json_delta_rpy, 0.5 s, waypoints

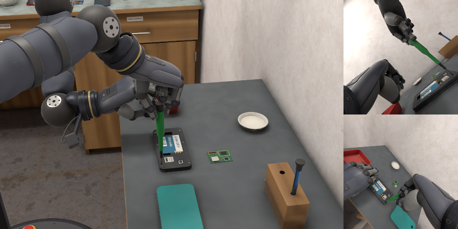R 436 -160 1022, 3 0 -100, 87 50 3, 2, tips 16 34 124, 16 58 125, 6 45 63, -10 43 56, -22 42 51. L 428 -50 955, 84 25 -49, -51 3 -86, 0, tips 21 -44 80, 18 -48 125, 6 -43 74, -10 -40 67, -22 -39 60. Base. Camera 509 -868 1489, -6 83 -56, 100 7 -1

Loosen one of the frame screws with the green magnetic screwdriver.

{"right": {"position": {"x": 1.0, "y": -0.9, "z": 2.2}, "rotation": {"roll": -0.1, "pitch": 0.1, "yaw": 0.0}, "grip": 0.00, "thumb": {"thumb_x": 2.8, "thumb_y": 27.9, "thumb_z": -12.0}, "index": {"index_x": 6.0, "index_y": -28.7, "index_z": -14.8}, "middle": {"middle_x": -0.1, "middle_y": -0.5, "middle_z": 0.6}, "ring": {"ring_x": -0.3, "ring_y": -0.5, "ring_z": -0.3}, "little": {"little_x": 0.3, "little_y": 0.0, "little_z": -0.1}}, "left": {"position": {"x": 0.7, "y": -0.1, "z": -0.3}, "thumb": {"thumb_x": 0.1, "thumb_y": 0.3, "thumb_z": -0.5}, "index": {"index_x": -0.4, "index_y": 0.3, "index_z": -0.3}, "middle": {"middle_x": 0.0, "middle_y": 0.2, "middle_z": 0.5}, "ring": {"ring_x": 0.0, "ring_y": 0.0, "ring_z": -0.1}, "little": {"little_x": 0.3, "little_y": -0.2, "little_z": 0.1}}, "base": {"forward": 0.2, "left": 0.0, "turn_left": 0.0}}
